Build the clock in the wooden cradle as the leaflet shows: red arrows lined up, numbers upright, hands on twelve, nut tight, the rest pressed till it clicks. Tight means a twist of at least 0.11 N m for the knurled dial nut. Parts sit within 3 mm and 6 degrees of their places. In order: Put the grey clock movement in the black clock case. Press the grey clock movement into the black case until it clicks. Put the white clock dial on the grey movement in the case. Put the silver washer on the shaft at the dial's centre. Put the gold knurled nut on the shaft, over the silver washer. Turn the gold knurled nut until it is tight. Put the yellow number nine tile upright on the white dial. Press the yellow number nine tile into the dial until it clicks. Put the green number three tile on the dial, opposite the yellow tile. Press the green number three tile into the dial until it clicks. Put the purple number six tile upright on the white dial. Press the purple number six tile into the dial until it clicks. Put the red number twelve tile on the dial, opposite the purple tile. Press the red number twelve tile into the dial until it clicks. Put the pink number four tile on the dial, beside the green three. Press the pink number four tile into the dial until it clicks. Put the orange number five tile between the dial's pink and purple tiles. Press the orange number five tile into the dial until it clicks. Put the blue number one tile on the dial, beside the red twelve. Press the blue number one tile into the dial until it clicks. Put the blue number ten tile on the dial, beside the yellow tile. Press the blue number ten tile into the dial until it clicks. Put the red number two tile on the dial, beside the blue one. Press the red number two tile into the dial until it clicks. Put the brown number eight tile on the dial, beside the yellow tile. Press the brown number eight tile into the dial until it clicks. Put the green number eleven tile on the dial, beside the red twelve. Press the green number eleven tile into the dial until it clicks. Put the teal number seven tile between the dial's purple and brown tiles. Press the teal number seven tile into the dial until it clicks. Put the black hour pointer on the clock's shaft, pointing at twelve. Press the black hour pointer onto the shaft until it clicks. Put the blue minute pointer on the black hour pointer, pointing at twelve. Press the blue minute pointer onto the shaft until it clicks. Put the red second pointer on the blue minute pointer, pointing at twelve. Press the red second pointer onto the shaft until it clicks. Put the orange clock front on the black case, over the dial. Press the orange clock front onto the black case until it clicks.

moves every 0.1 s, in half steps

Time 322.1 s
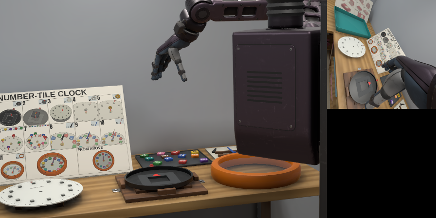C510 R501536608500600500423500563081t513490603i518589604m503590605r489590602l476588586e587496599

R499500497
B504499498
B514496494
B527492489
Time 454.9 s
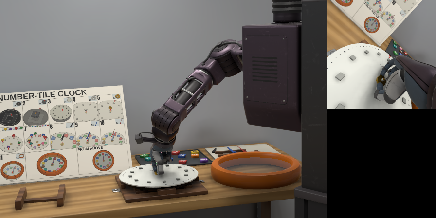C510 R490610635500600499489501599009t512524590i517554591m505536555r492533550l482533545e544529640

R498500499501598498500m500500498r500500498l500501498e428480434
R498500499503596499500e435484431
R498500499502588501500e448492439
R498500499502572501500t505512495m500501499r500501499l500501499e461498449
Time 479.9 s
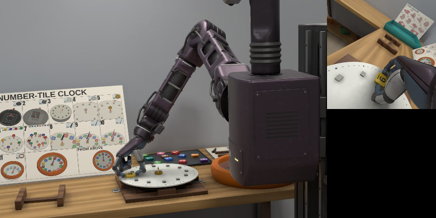C510 R471610631506598481402502480018t515518591i514560592m505537557r491535550l482533545e530514645

R499480497m500500505
R495476497m500500504r500499503l500500502
R483484494
R476498492r500499503l500500501
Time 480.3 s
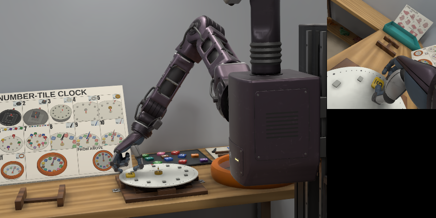C510 R468607630506598481402503480018t514518591i514560592m505536562r491534553l482533548e529511643

R475504494l500500501
R483508494r500500502l500500501
R493512496502500501500l500500501
R499516497
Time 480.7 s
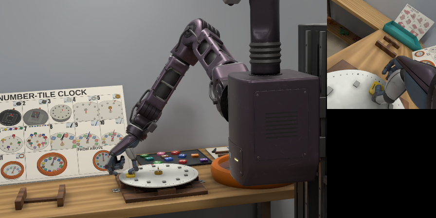C510 R465609629506598482402502480017t514518590i514560592m505536562r491533556l482533549e526513643

R501518498l501500501
R500518500
R498516499
hold
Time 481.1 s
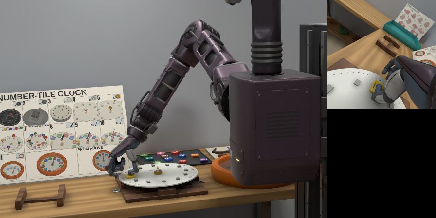C510 R466610629506598482402503480017t514519588i514560592m505536562r491533556l482533550e525514644

Rt499498503
hold
R498512499t499498504
R498500499
R502484501500502500500t498497505
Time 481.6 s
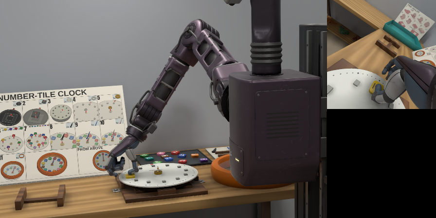C510 R465609629507598482402503480017t515519590i514560592m505536562r491533556l482533550e525514643

R509464515499508502500
R520448532497514501500t499499501
R538452557497522501500t501501498
R550466579497528501500e558482498
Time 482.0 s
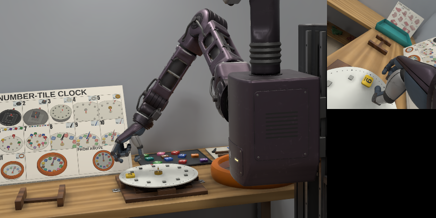C510 R471600638504598480400502492019t513517592i514560592m505536562r491533556l482533550e531506641

R555484593496530502500e558498506
R557494597497530501500t500501499e548506506
R555498596500530500500e536508506
R554498595500530500500
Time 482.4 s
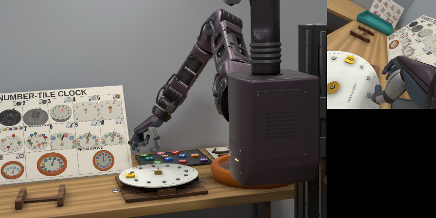C510 R482599658498597478401501513018t514518591i514560592m505536562r491533556l482533550e542507642

R547500598499530502500
R539502600497530501500
R525512603497532501500
R515524599499532502500
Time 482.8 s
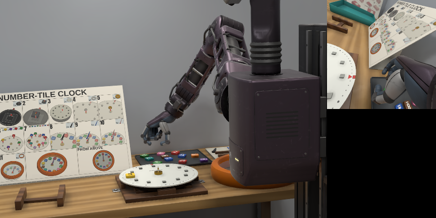C510 R489599677493597476405501532017t514518591i514560592m505536562r491533556l482533550e543511644

R508544585499532502500
R506558565499528502500
R502554542500522500500
R501538522502514501500
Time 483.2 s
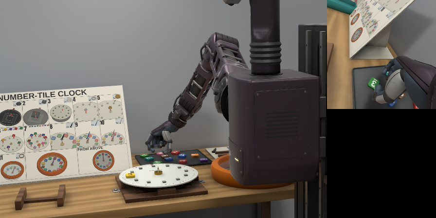C510 R490611692487596477414500551017t514518591i514560592m505536562r491533556l482533550e541523649

R500518507
hold
hold
hold
R495506490501500498500
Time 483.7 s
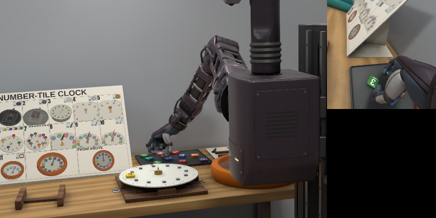C510 R490612693486596478415500552017t514518591i514560592m505536562r491533556l482533550e541525650

R490514482
R490526482501498498500
R494532487
R498530492
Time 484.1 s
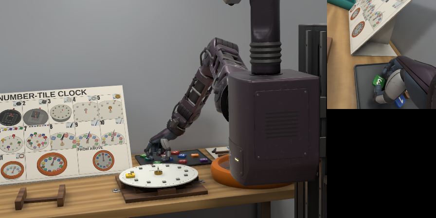C510 R489617690487597478414500551017t514518591i514560592m505536562r491533556l482533550e540527650

R499518497
R499506497
R499502497
Ri500501500
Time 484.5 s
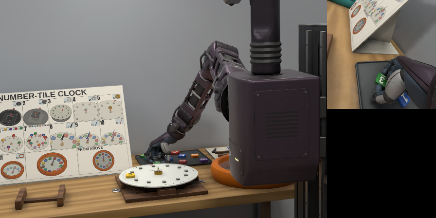C510 R489619690487597478414500551017t514518590i514560591m505536562r491533556l482533550e540529651

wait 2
Rt500505500i500496500
hold
Ri500496500
Ri500496500
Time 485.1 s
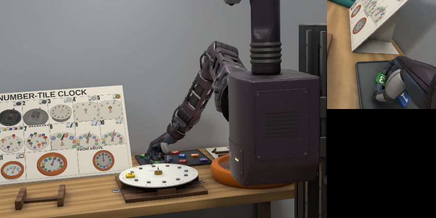C510 R489619690487597478414500551013t514522590i514557591m505536562r491533556l482533550e540529651

Rt500502499i501496499r500500499
Rt501507497i502492496m500500498r500500497l500500498
Rt501512495i502488494m500500497
Rt501509497i501491496
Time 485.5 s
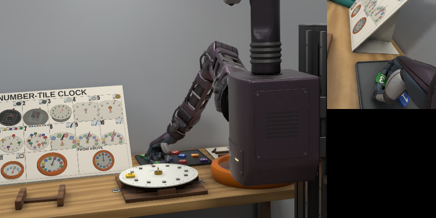C510 R489619690487597478414500551011t514522590i514556591m505536560r491533553l482533548e540529651

R499492497500498500500t500510497m500500497r500500498l501500498
R500480496500494500500t501511497i502489496r500500498
R502462489500482500500t501510496i502490496m500500497r500500498l500500498
R504450482499462502500t500505498i501494498r500500498l500500498
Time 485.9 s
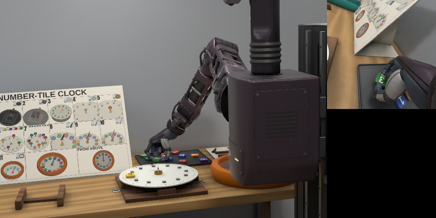C510 R489614689489597477410500543011t514522590i515556591m505536557r492533551l482533546e540527650

R509442475500444500500m500500497r500500498
R512440470500434500500t500506498r500500498l500501498
R515446462500430500500t500507497i501492496m500500498r500501498
R517456454498430499500t501509497i502491496m500501498
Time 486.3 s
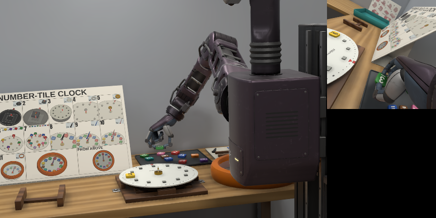C510 R492603682501597475400500498011t514522590i514556591m505537554r492534549l482534544e539522649

R519468448498430499500t501510496i502489495r500501499l500501499
R520478442500428500500t501512495i502488494r500501499
R523488434499428502500t501513495i502487494
R525494431497430501500r500501499
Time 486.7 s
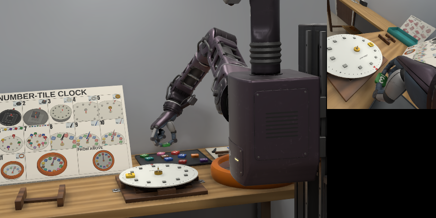C510 R497599672511597478410500456011t514522590i514556591m505537553r492535548l482535543e539520648

R528498430498430499500
R528498430498430499500t501513494r500501499
R527500427498428499500
R527502427500430500500
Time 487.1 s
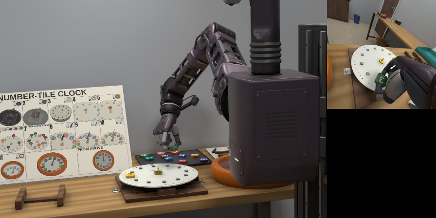C510 R503599657522597487449500414011t514522590i514556592m505537553r492536547l482535543e538516646

R526506429500430500500
R526510432500430500500
R524516435498432499500
R523522441498436499500e489506503
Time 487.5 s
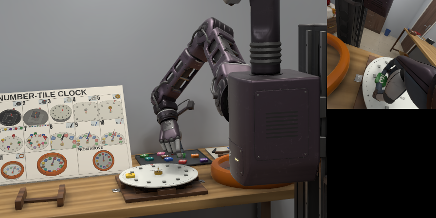C510 R509602644526597499495500400011t514522590i514556592m505537553r492536547l482535543e535513645

R518522452498448499500
R513518468500464500500t501509497i502491496
R506512483500480500500t500505498i501494497
R503504492
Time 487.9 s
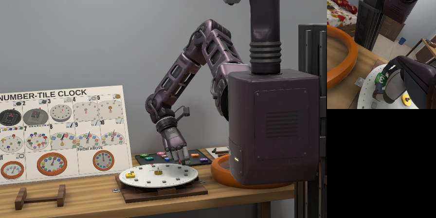C510 R511605638526597505519500402011t514522590i515556592m505537553r492536547l482535543e534514645

hold
hold
hold
R498508499502500501500
R498516499503498502500
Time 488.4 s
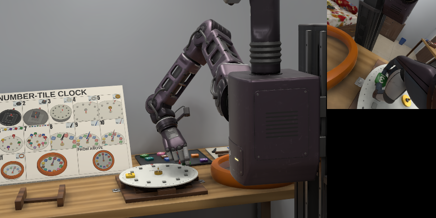C510 R511605638526597505519500402012t514522590i514556591m505537553r492536547l482535543e534514645

R500522500504498500500
R500520500504500500500
R500516500
R501510498502500501500
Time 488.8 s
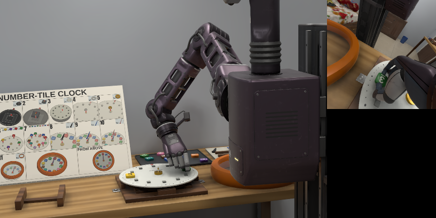C510 R511610639525597508519503402012t514522590i514556591m505537553r492536547l482535543e533516646

hold
hold
R498500499
hold
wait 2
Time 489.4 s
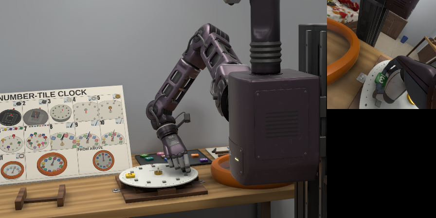C510 R511611639524597508519503402012t514522590i514556591m505537553r492536547l482535543e532517646

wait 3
R498502499t500503499i501497499
Rt499500500i500499500
Rt500498500i500502500
Rt499495501i499504500
